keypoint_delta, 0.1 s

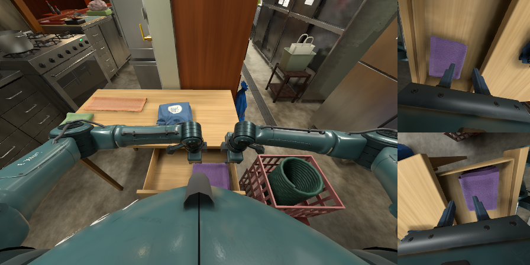R 123 504 305, -7 97 22, -1 22 -98, 40. L -7 502 305, 7 97 23, -2 -23 97, 40. Base. Head 0 49. Camera 1350, 0 75 66, 100 0 0

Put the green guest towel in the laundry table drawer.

R500484494500501499500501499 L500485493500500500500500500 B500500500 E500500
